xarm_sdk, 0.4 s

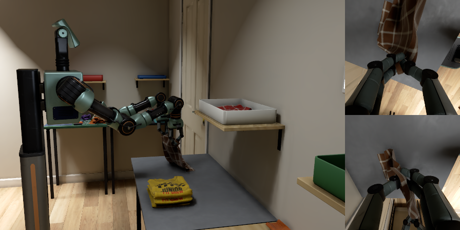R 640 -82 944, 6 11 -99, -99 15 -4, 0, tips 0 -2 145, 12 4 146, -12 4 147. L 640 94 944, 5 -24 -97, -98 -18 0, 0, tips 0 0 143, 12 -4 147, -12 -4 147. Base. Camera -34 -1642 1413, 38 91 -18, 92 -38 1
right.set_servo_cartesian([639.7, -82.1, 943.9, -177.4, 6.8, -98.2])
right.set_gripper_position(0)
right.move_thumb(0.0, -2.1, 145.5)
right.move_index(11.5, 3.9, 146.0)
right.move_middle(-11.5, 3.5, 147.5)
left.set_servo_cartesian([640.5, 93.8, 943.7, -179.9, -14.4, -79.7])
left.set_gripper_position(0)
left.move_thumb(0.0, 0.3, 143.4)
left.move_index(11.5, -3.5, 147.2)
left.move_middle(-11.5, -3.8, 147.2)
base.move(0.0, 0.0, 0.0)

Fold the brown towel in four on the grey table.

right.set_servo_cartesian([620.4, -82.9, 927.6, -178.1, 7.9, -97.8])
right.move_thumb(0.0, 23.3, 128.7)
right.move_index(11.5, -15.1, 135.6)
right.move_middle(-11.5, -18.7, 135.0)
left.set_servo_cartesian([622.2, 93.8, 928.4, -180.1, -14.3, -79.8])
left.move_thumb(0.0, -21.2, 129.5)
left.move_index(11.5, 16.3, 136.1)
left.move_middle(-11.5, 16.7, 135.5)
base.move(-0.1, 0.0, 0.0)
